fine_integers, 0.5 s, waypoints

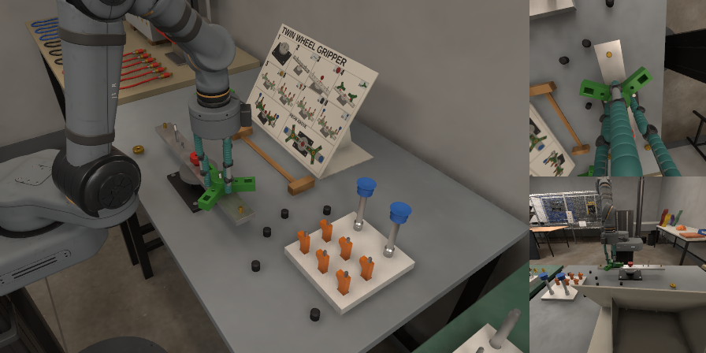R 411 -52 955, 0 1 -100, -86 -51 0, 43. Base. Camera 106 -686 1523, 43 65 -63, 83 -56 0
41101,-5241,95548,-27286,15483,46,4312,0,0,0

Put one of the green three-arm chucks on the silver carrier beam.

41094,-5241,95173,-27280,15487,47,3028,1,3,1
